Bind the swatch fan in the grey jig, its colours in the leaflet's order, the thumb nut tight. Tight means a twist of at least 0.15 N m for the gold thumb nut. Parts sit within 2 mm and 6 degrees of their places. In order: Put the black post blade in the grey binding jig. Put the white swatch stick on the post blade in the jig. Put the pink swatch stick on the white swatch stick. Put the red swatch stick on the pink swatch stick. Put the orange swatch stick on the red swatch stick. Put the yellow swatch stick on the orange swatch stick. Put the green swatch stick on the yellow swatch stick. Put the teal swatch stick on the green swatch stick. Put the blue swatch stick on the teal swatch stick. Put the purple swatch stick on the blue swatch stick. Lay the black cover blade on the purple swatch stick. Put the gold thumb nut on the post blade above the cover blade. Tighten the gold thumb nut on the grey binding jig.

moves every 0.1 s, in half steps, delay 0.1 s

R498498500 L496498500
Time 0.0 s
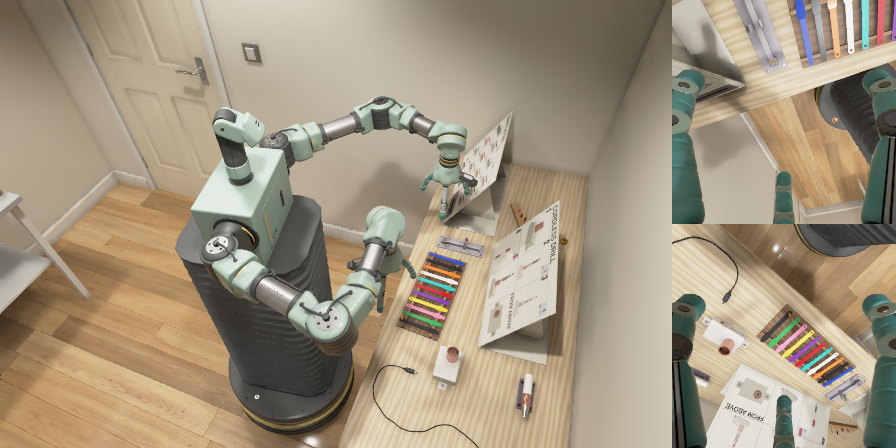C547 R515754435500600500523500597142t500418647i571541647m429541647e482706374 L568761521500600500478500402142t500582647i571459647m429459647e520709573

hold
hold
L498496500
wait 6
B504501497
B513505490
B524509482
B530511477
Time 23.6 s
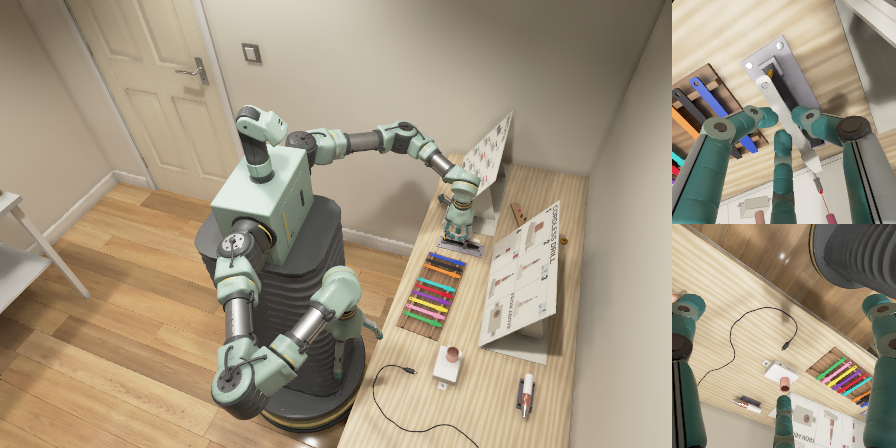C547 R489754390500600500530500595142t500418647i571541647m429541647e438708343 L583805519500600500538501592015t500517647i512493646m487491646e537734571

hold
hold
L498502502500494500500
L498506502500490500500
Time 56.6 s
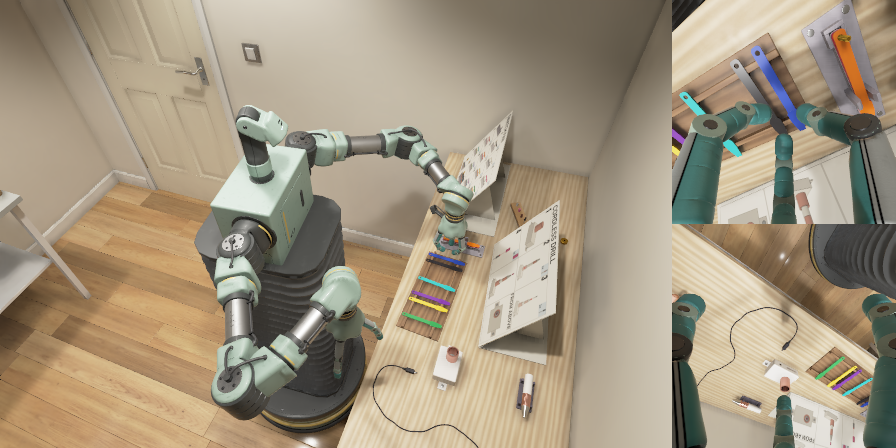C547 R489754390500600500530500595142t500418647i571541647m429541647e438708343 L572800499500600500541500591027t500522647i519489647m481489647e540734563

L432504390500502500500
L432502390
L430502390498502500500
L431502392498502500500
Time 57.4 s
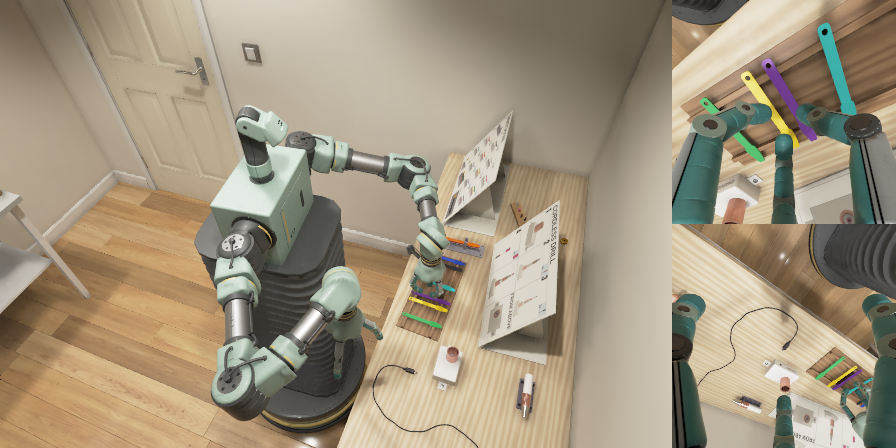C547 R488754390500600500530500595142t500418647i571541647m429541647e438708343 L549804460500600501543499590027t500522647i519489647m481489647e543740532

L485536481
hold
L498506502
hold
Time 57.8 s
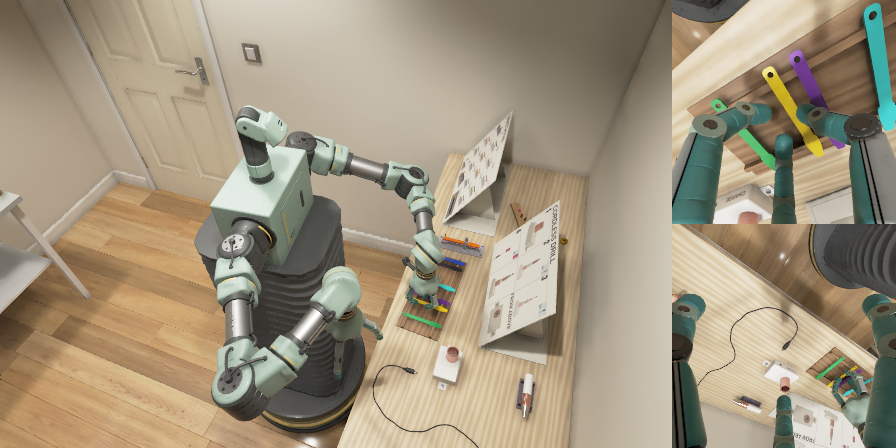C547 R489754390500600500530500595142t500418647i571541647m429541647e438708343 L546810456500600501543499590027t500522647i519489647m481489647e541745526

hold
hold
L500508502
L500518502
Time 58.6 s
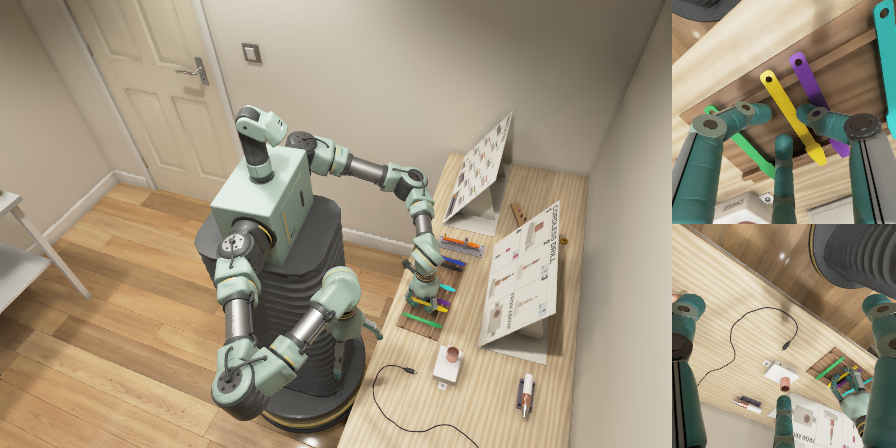C547 R488754390500600500530500595142t500418647i571541647m429541647e438708343 L546814456500600500543500590027t500522647i519489647m481489647e540747526

L496500496
L496500496
L498500500
L500500506
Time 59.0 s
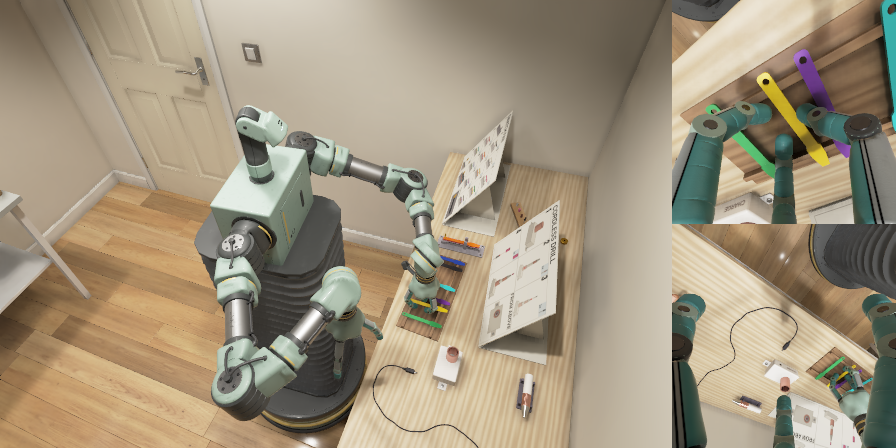C547 R488754390500600500530500595142t500418647i571541647m429541647e438708343 L546814455500600500543500590027t500522647i519489647m481489647e540747525

L500502506
L500504506
hold
L498500502
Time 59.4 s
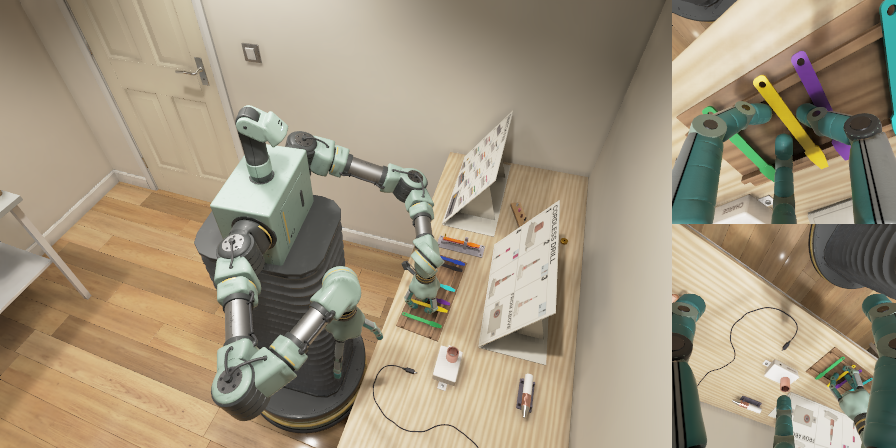C547 R488754390500600500530500595142t500418647i571541647m429541647e438708343 L546815456500600500543500590027t500522647i519489647m481489647e540748525

hold
hold
L498498502t500495500i496502500m504503500
hold
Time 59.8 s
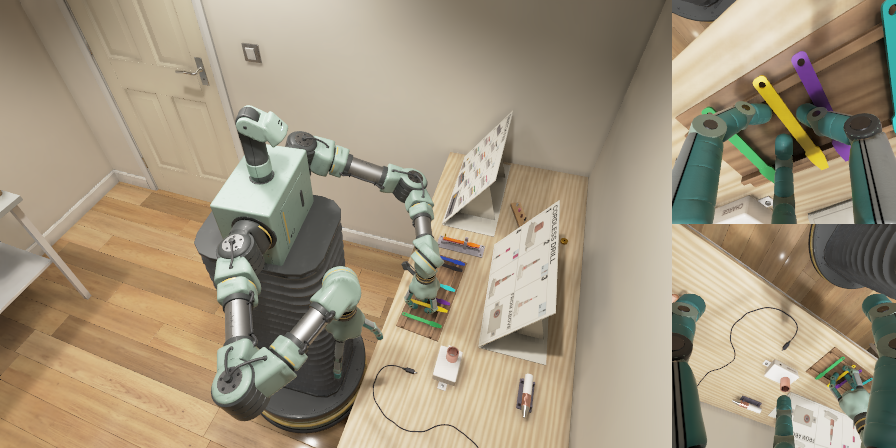C547 R488754390500600500530500595142t500418647i571541647m429541647e438708343 L546815456500600500543500590027t500522647i519489647m481489647e539748525

Lt500495500i496503500m504502500
Lt500495500i496503500m505502500
Lt500499500i495503500m505503500
Lm501501500
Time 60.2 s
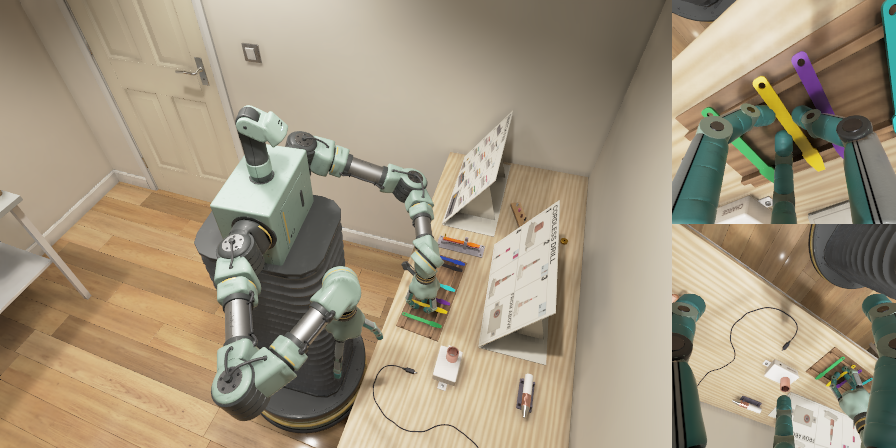C547 R488754390500600500530500595142t500418647i571541647m429541647e438708343 L546815456500600500543500590017t500517648i514491647m486491647e539748525

Li494504499
Li494504499
Lt500499499i497503499
Lt500494498i496503498m505503498
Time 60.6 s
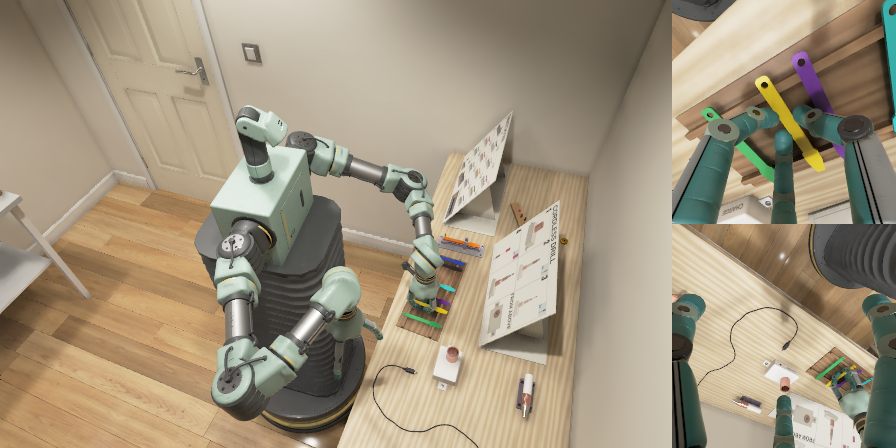C547 R488754390500600500530500595142t500418647i571541647m429541647e438708343 L546815456500600500543500590015t500518648i510493648m486492647e539748525

L498490502
L498474502i498503498
L503448510t500496498
L509424521
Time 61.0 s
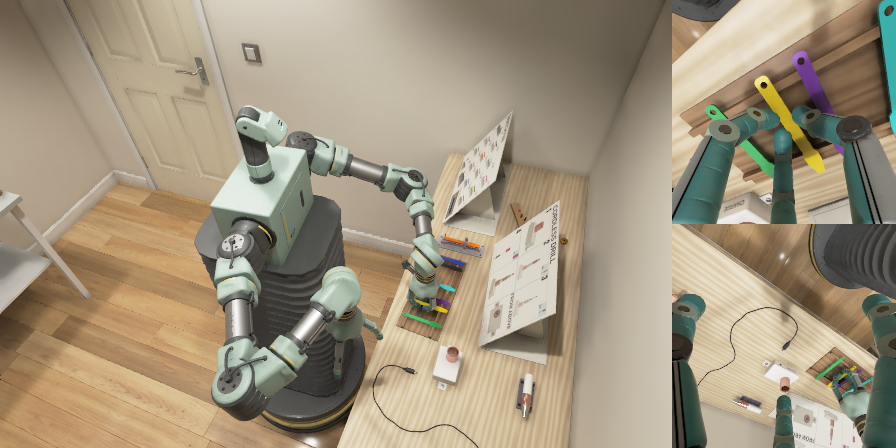C547 R488754390500600500530500595142t500418647i571541647m429541647e438708343 L546813456500600500543500590013t500517647i510493647m489492646e540747525

L525422544i498504498m501503499
L541444573
L555472598500498502500
L562490610500496502500
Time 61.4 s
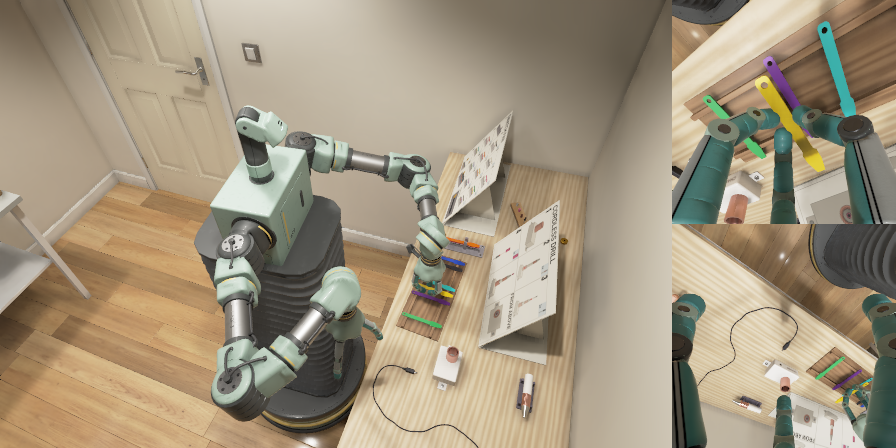C547 R488754390500600500530500595142t500418647i571541647m429541647e438708343 L551801464500600500543500590013t500517647i510493647m489493646e543739532

L564496612
L564498612500496500500
L564498612
L564496612500496500500
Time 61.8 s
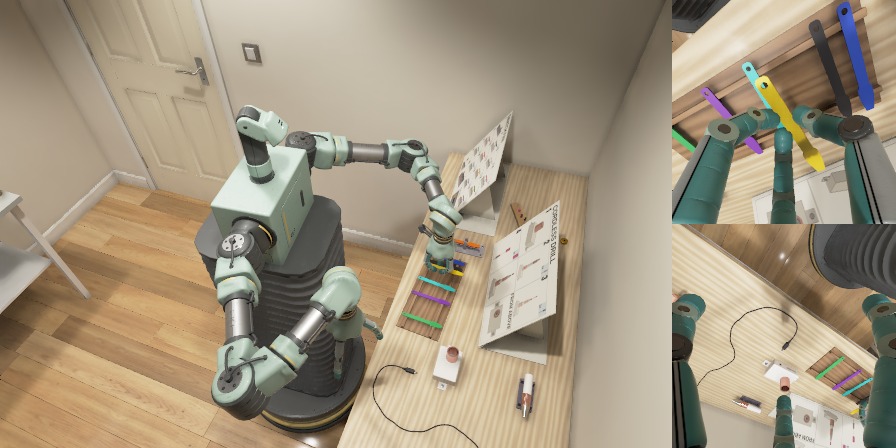C547 R489754390500600500530500595142t500418647i571541647m429541647e438708343 L563801484500600500541500591013t500517647i510493647m489493646e543737549

L564496612500496498500
L562498612
L562500608500496500500
L559502604
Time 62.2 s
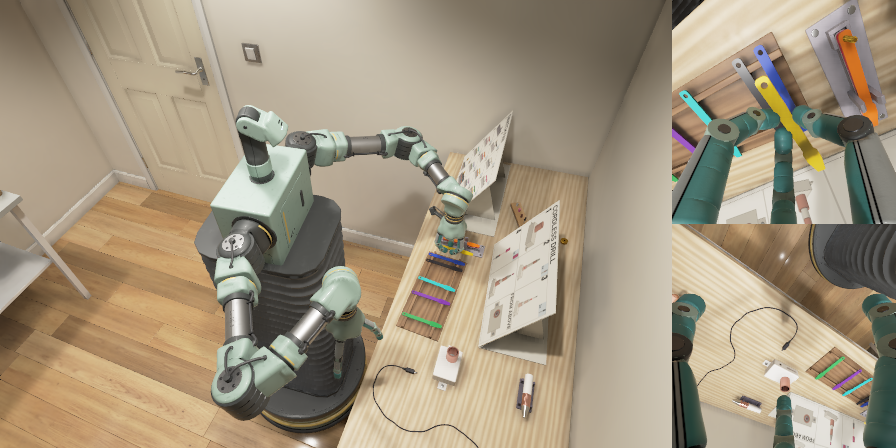C547 R488754390500600500530500595142t500418647i571541647m429541647e438708343 L576801506500600500539500592013t500517647i510493647m489493646e539734566

L550510587
L534522562
L516524535502500498500
L505516514
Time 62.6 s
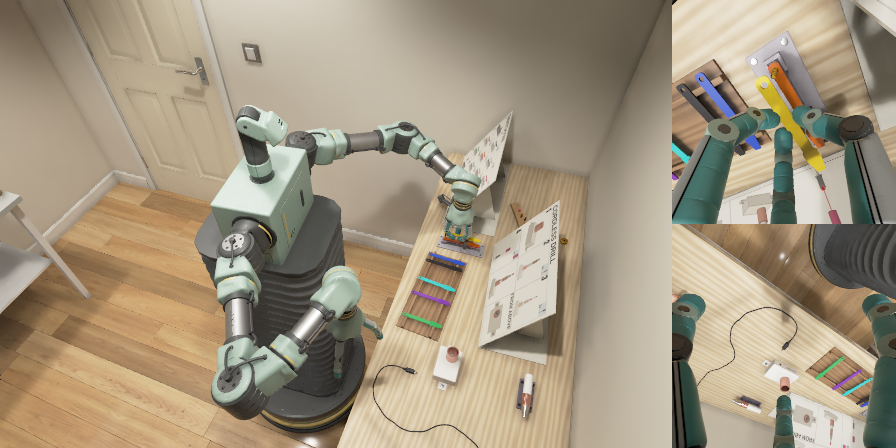C547 R489754390500600500530500595142t500418647i571541647m429541647e438708343 L583804518499600500538501592013t500518647i510493647m489493646e538734571

hold
hold
hold
hold
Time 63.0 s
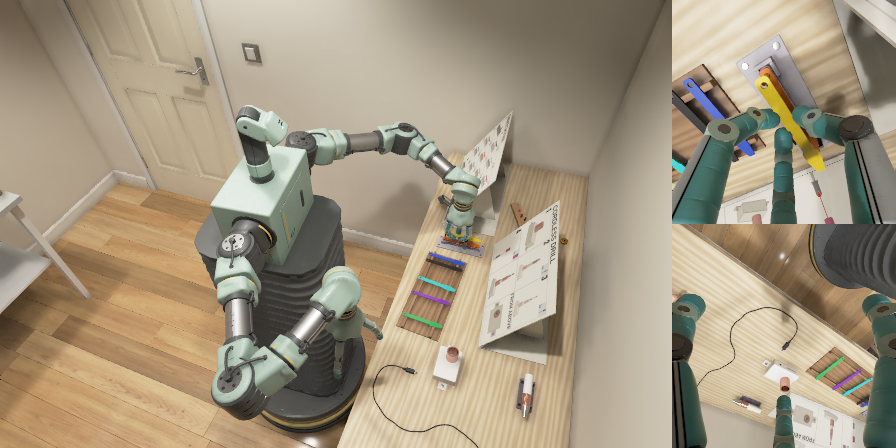C547 R489754390500600500530500595142t500418647i571541647m429541647e438708343 L584805519500600501538499592013t500517647i510493647m489493646e537735571

hold
L498502500498498500500
L498506500
L498510500
L498510502
hold
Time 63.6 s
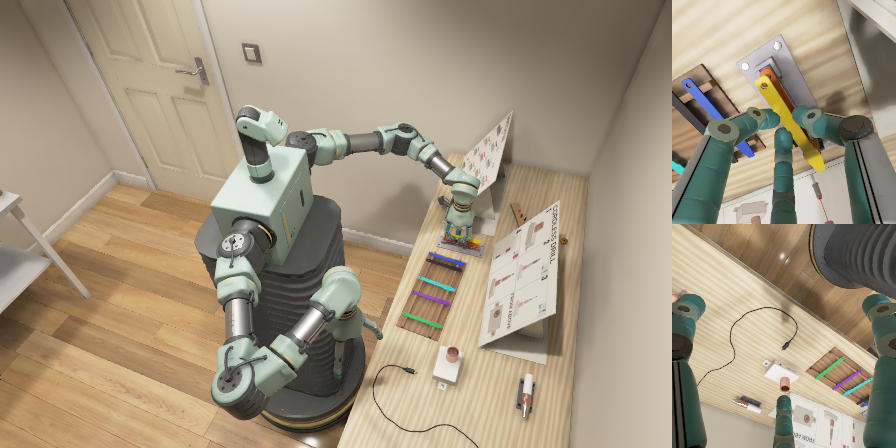C547 R489754390500600500530500595142t500418647i571541647m429541647e438708343 L584807519500600500537500593013t500517647i510493647m489493646e537736571

hold
L498498500
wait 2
L498504502
L498510502
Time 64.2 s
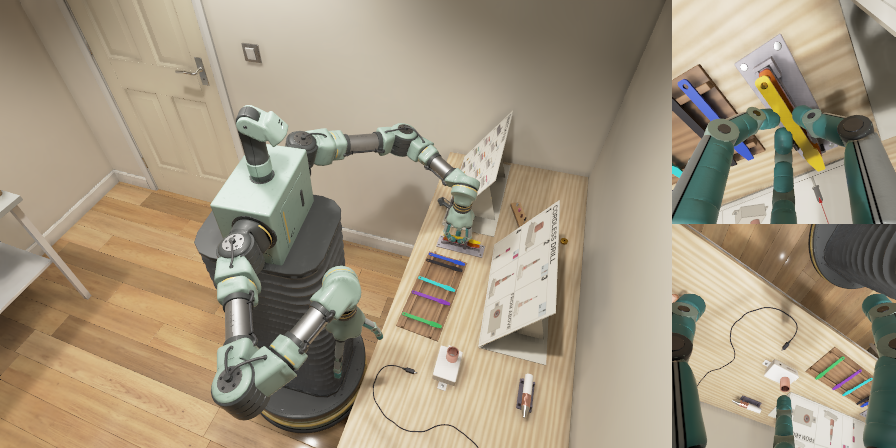C547 R489754390500600500530500595142t500418647i571541647m429541647e438708343 L584808519500600500537500593013t500517647i510493647m489493646e537736571

L498514502
L498514500
L498512500
L498508500
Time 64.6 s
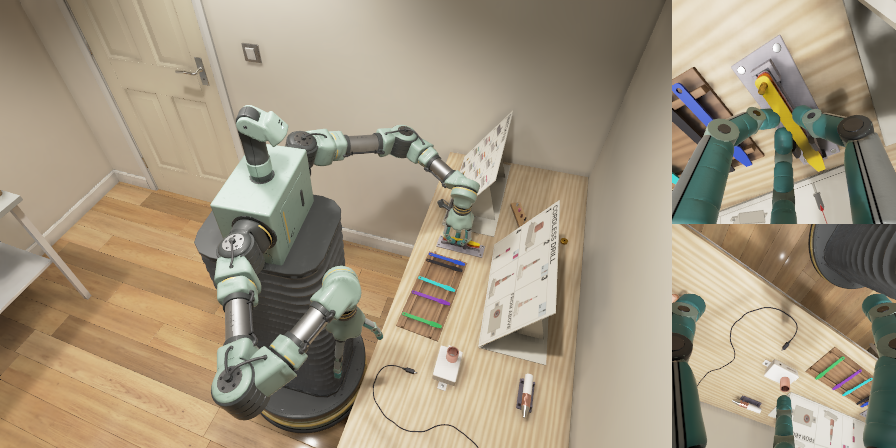C547 R489754390500600500530500595142t500418647i571541647m429541647e438708343 L584811519500600500537500593013t500517647i510493647m489493646e537738570

hold
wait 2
Lt500497499i499502499m500501499
Lt500501500i500500501m501500500
Lt500502500i501499500m499499500
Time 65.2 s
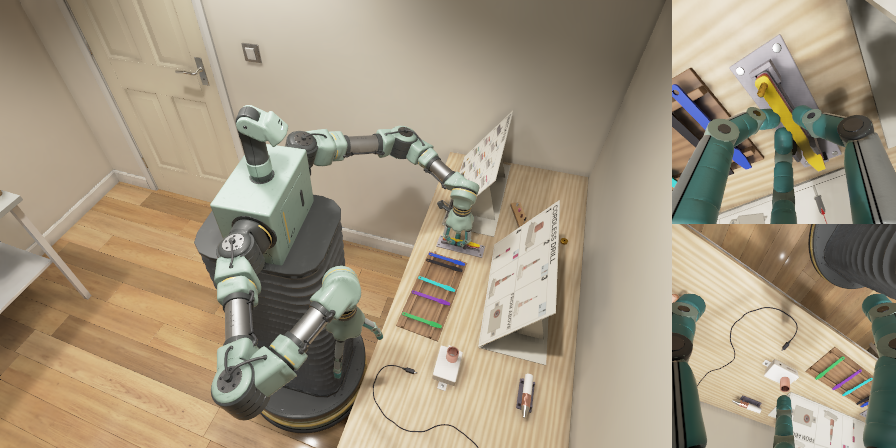C547 R488754390500600500530500595142t500418647i571541647m429541647e438708343 L584812519500600500537500593013t500517647i510493647m489493646e537738570

Lt500503500i503499500m497499500
Lt500504500i504498499m496498500
Lt500505500i508496500m494497500
Lt500501499
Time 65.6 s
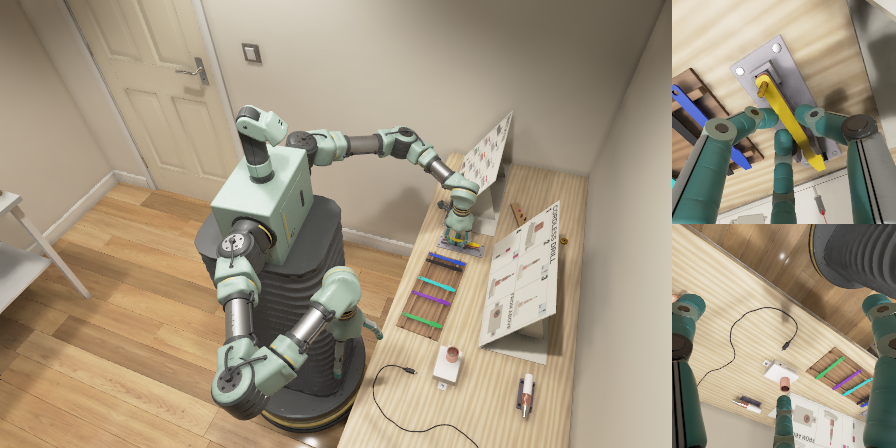C547 R489754390500600500530500595142t500418647i571541647m429541647e438708343 L584812519500600500537500593018t500521647i512492647m487492646e537738570

Li505498500m496498500
hold
Lt500499500
L498488500
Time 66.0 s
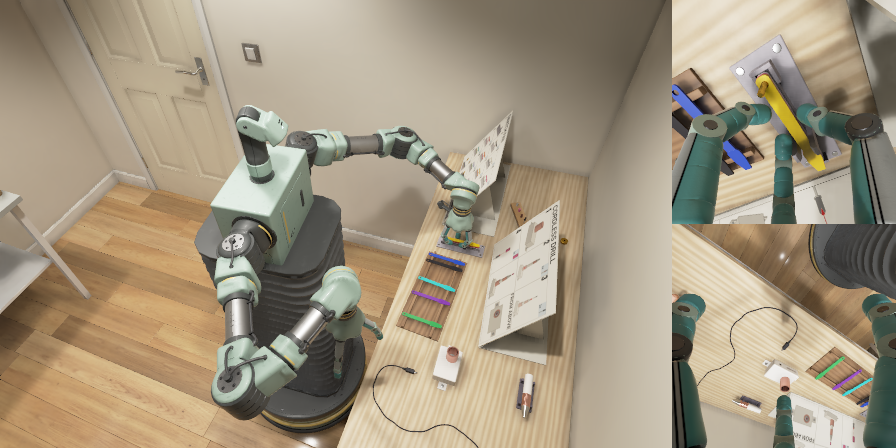C547 R489754390500600500530500595142t500418647i571541647m429541647e438708343 L584812519500600500537500593027t500522646i518489646m482489646e537738570

L498470502
L493448492
L482430475
L466436446
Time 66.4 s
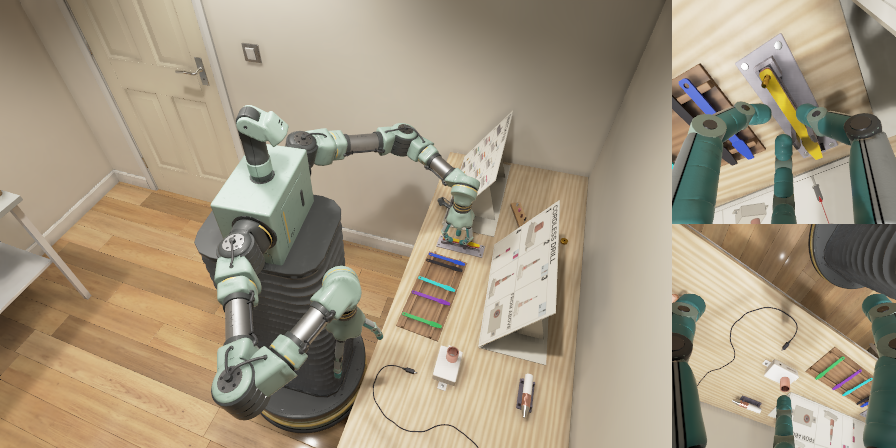C547 R489754390500600500530500595142t500418647i571541647m429541647e438708343 L583806518500600500537500593027t500522647i519489646m481489646e537736571

L450460415
L439488394500502502500
L432500386
L430504387500502500500
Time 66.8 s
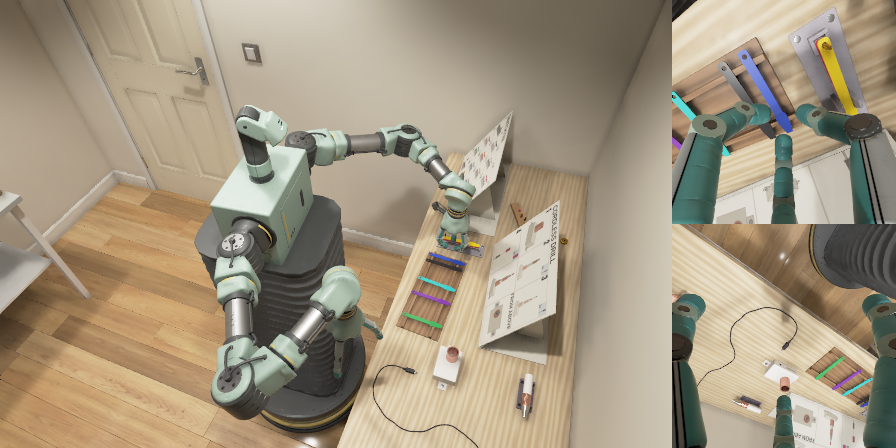C547 R488754390500600500530500595142t500418647i571541647m429541647e438708343 L575800503500600500538500593027t500522647i519489646m481489646e540733566

L432502386500504500500
L432502388
L432502388500504500500
L432502388
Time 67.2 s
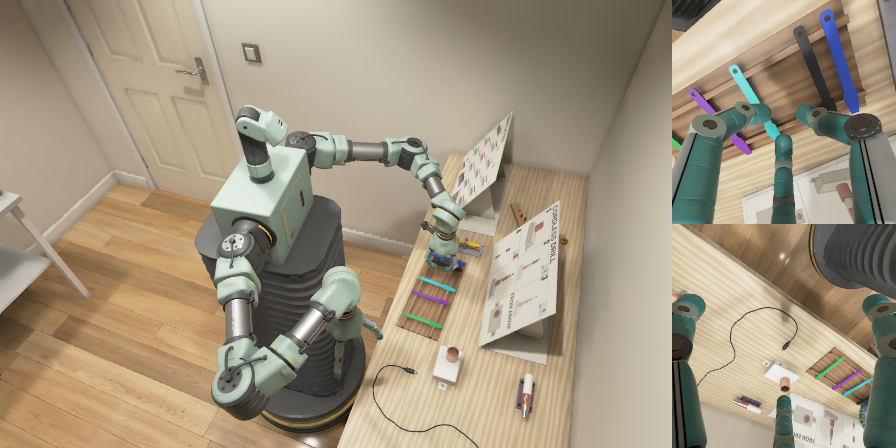C547 R488754390500600500530500595142t500418647i571541647m429541647e438708343 L563801482500600500539500592027t500522647i519489646m481489646e543736552

L432502386
L432502386498502500500
L430504388498504500500
L435510392
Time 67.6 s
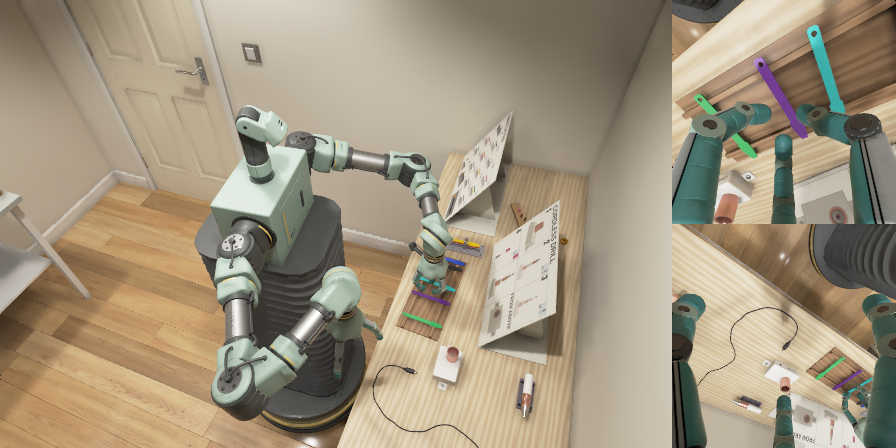C547 R488754390500600500530500595142t500418647i571541647m429541647e438708343 L551802461500600500541500591027t500522647i519489646m481489646e543739534

L439520398500502500500
L450532419
L467540450
L485536479
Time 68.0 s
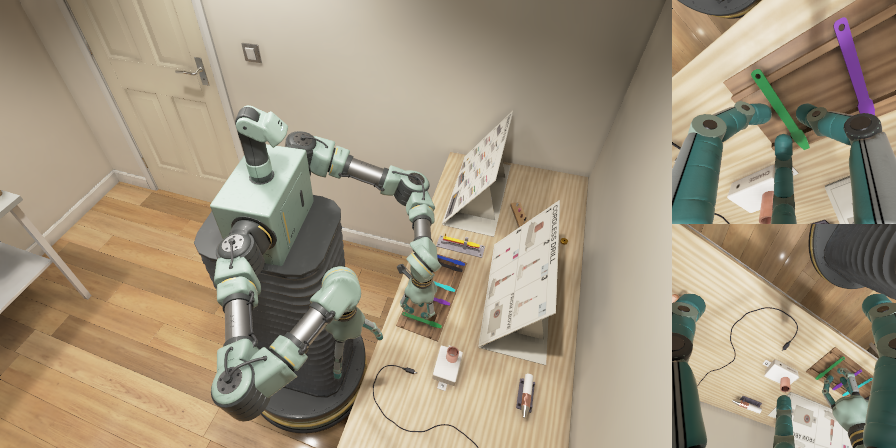C547 R488754390500600500530500595142t500418647i571541647m429541647e438708343 L541806444500600501542499591027t500522647i519489646m481489646e540742516

L494522496
hold
hold
hold
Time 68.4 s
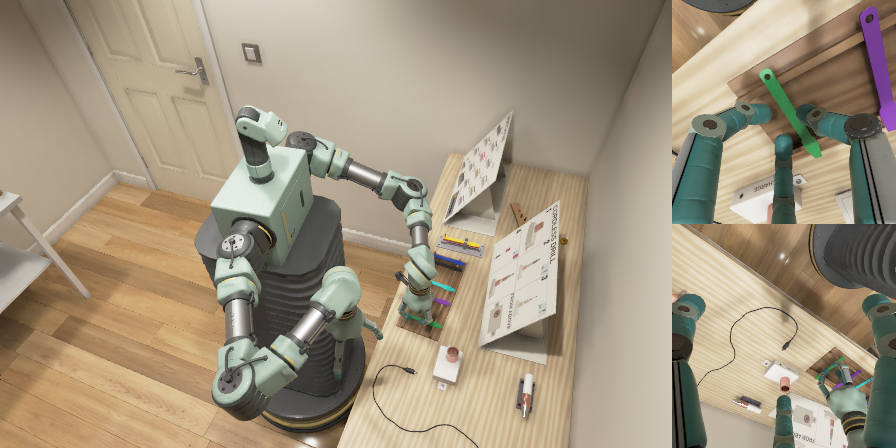C547 R489754390500600500530500595142t500418647i571541647m429541647e439708343 L540810443500600500542500591027t500522647i519489646m481489646e538745513

hold
L498506502
L498516502
L498520502
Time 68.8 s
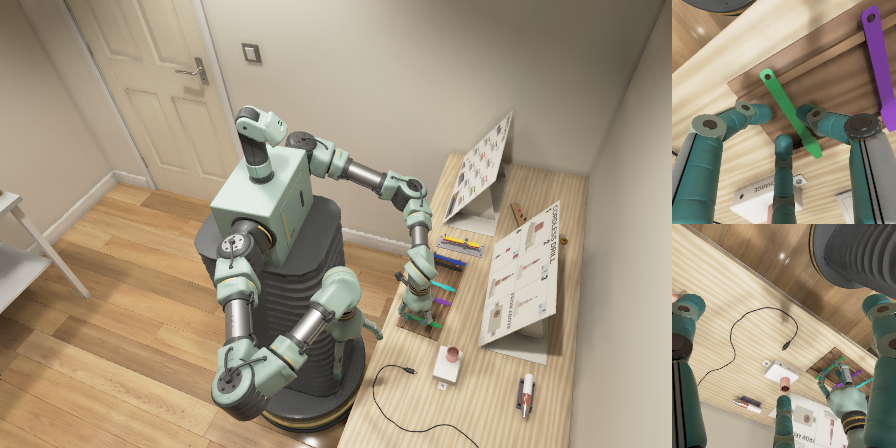C547 R488754390500600500530500595142t500418647i571541647m429541647e438708343 L540811442500600500542500591027t500522647i519489646m481489646e538746513

L498518502
L500512502
L500510502
hold
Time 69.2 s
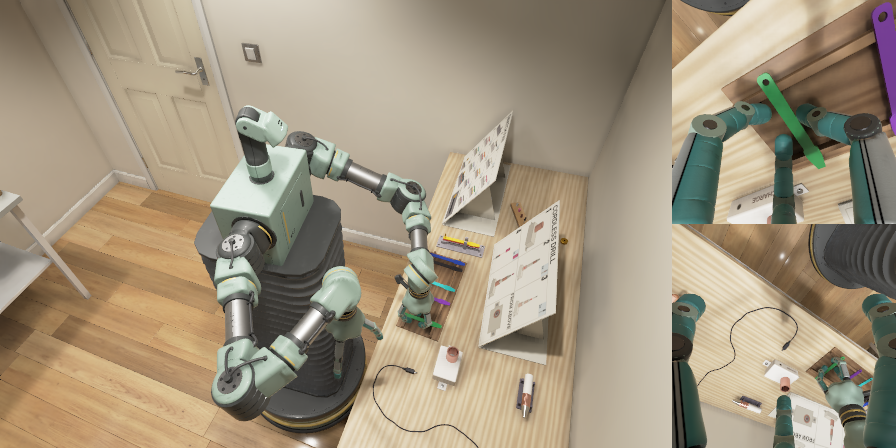C547 R488754390500600500530500595142t500418647i571541647m429541647e438708343 L540815442500600500542500591027t500522647i519489646m481489646e537748512

hold
hold
Lt500496500i497502500m503502500
Lt500495500i496503500
Lt500495500m504503500
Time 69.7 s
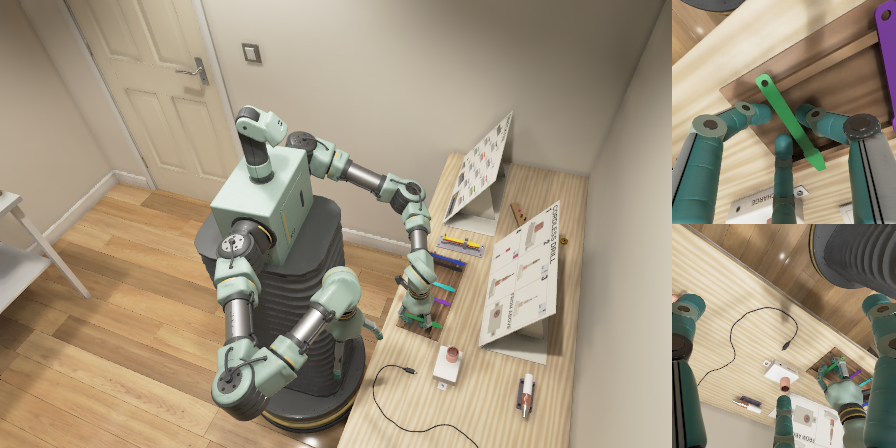C547 R488754390500600500530500595142t500418647i571541647m429541647e438708343 L540815442500600500542500591023t500519647i517490647m483490646e537748512

Lt500495500i496503500m504503500
Lt500499500i496503500m504503500
Li500501500m504503500
Lt500500499i500500499m505503499
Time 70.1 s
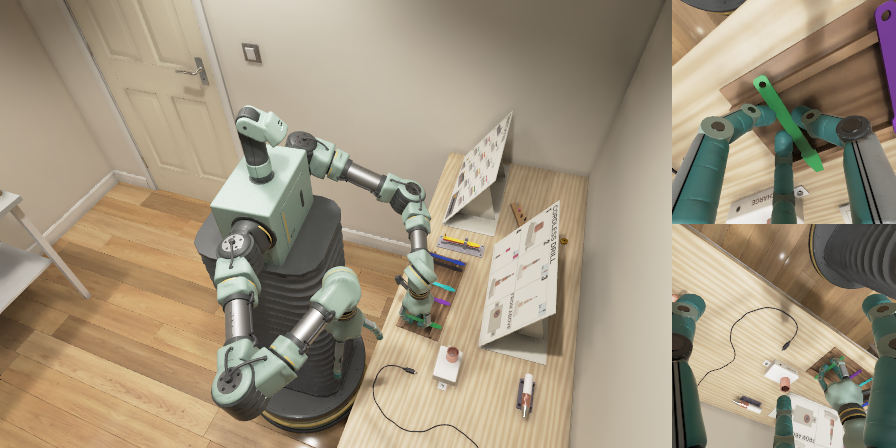C547 R488754390500600500530500595142t500418647i571541647m429541647e438708343 L540815442500600500542500591017t500517647i514492647m486492647e537748512

Lm505503499
Lm505503499
Lt500496498i496503498m502502498
L498494502t500495498
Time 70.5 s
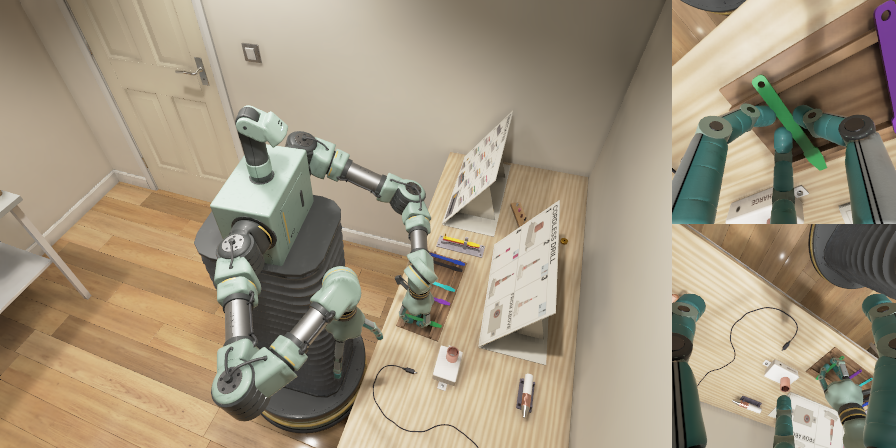C547 R488754390500600500530500595142t500418647i571541647m429541647e438708343 L540815442500600500542500591016t500518647i515491646m489493647e537748512

L498480502
L498460506t500496499i498501500m501503499
L507434518
L518420535
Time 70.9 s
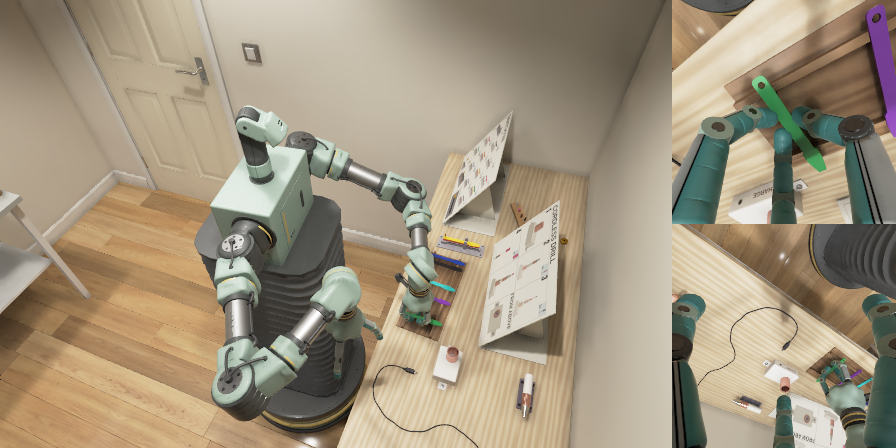C547 R488754390500600500530500595142t500418647i571541647m429541647e438708343 L540811443500600500542500591014t500517647i513492646m489493646e537747513

L535434566
L548460593i499503499
L560484610500498500500
L564494616
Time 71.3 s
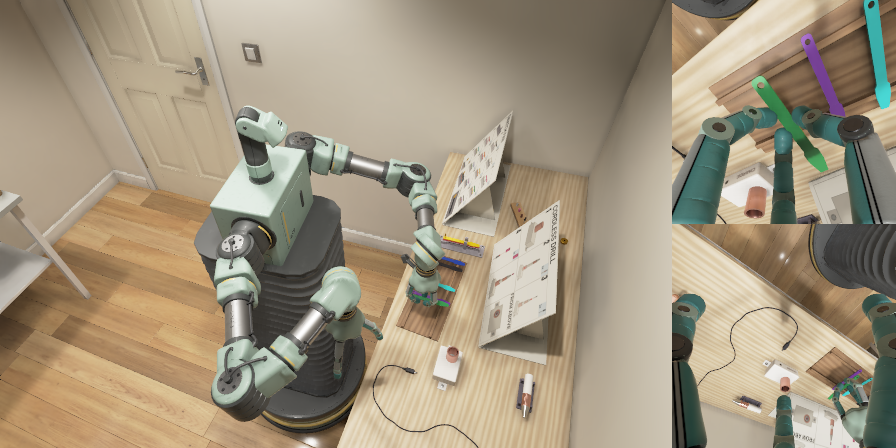C547 R488754390500600500530500595142t500418647i571541647m429541647e438708343 L547801455500600500542500591014t500517647i513492646m489493646e542739523

L564498616500498500500
L564498616
L564496614500498500500
L564496614500496500500
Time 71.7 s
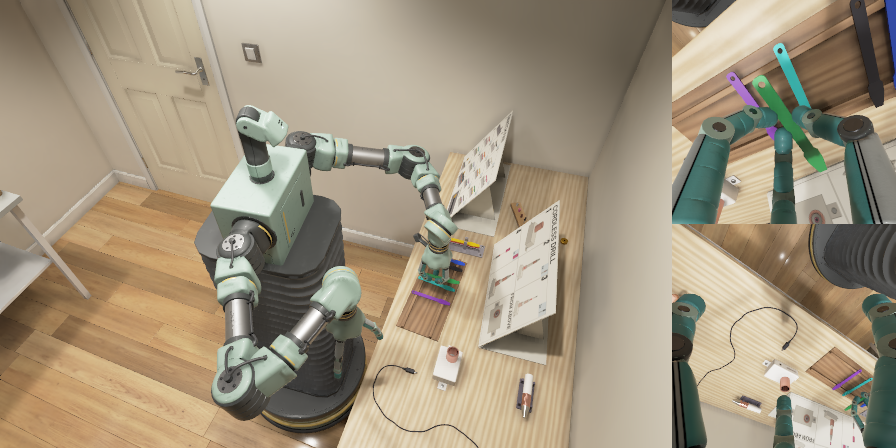C547 R489754390500600500530500595142t500418647i571541647m429541647e438708343 L558801475500600500541500591014t500517647i513492646m489493646e543737542

L564498616
L564498616
L564498616502498500500
L562498614
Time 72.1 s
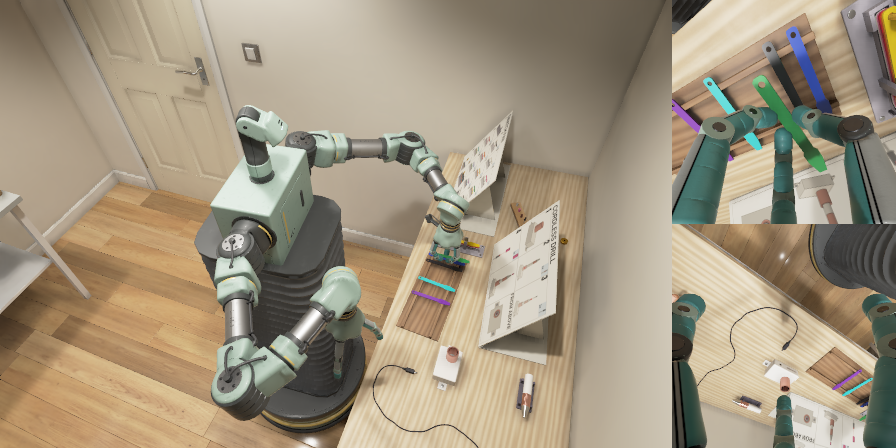C547 R488754390500600500530500595142t500418647i571541647m429541647e438708343 L570801495500600500539500592014t500517647i513492646m489493646e541735558

L560500612500498500500
L555504604500498500500
L542516579
L525526550
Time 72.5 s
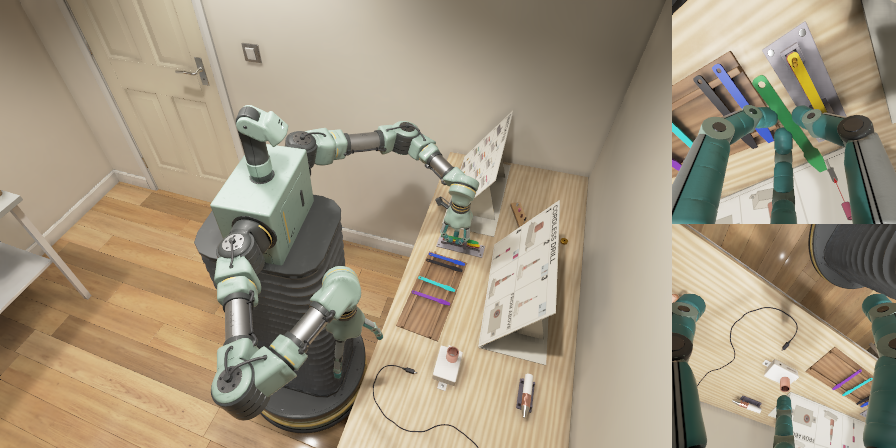C547 R488754390500600500530500595142t500418647i571541647m429541647e438708343 L581802515499600500538500592014t500517647i513492646m489493646e538733569

L512522523
hold
hold
hold
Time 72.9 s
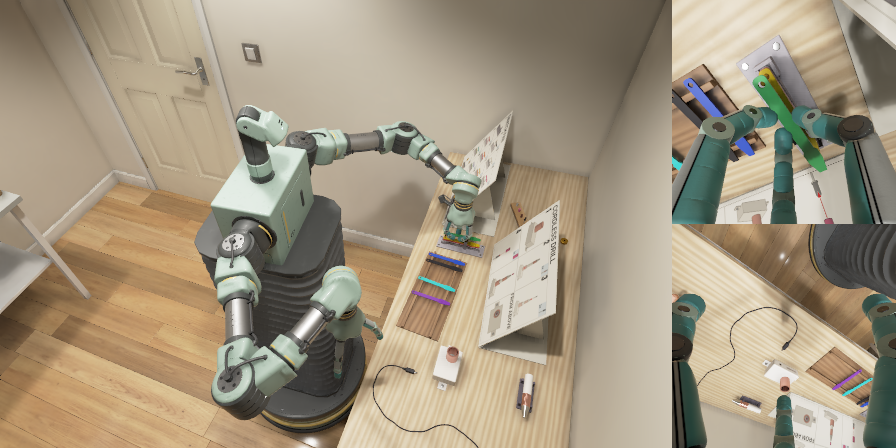C547 R489754390500600500530500595142t500418647i571541647m429541647e438708343 L584805519499600500538500592014t500517647i513492646m489493646e537734571

hold
L498502500500502498500
L498506500500504498500
L498510500500504500500
L498510500
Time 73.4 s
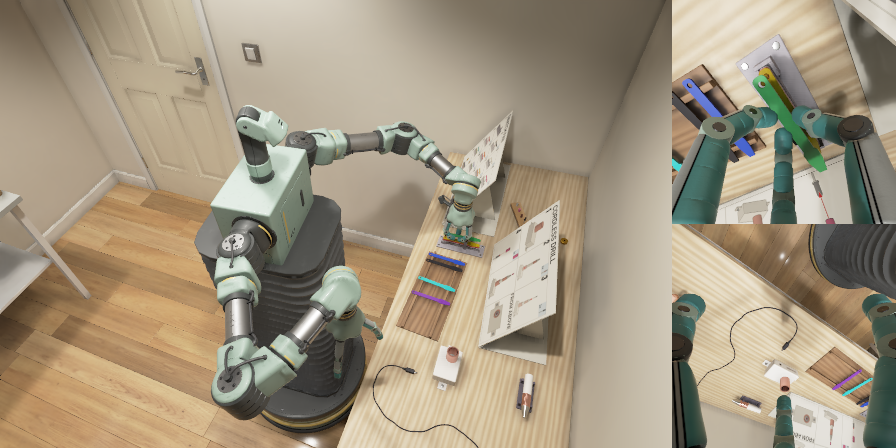C547 R489754390500600500530500595142t500418647i571541647m429541647e438708343 L584806519500600500539500592014t500517647i513492646m489493646e537735571

hold
hold
hold
L498508502
